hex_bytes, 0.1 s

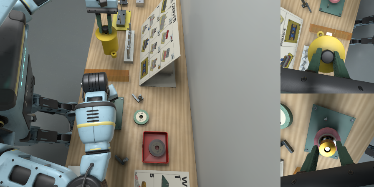R -129 682 250, 0 100 0, -88 0 -47, 41. L -130 523 527, -1 94 -35, -100 0 1, 27. Camera 777, 2 91 42, 100 -3 0

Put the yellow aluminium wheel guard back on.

7FF7FE8078177F8562991800800800800800800FFF
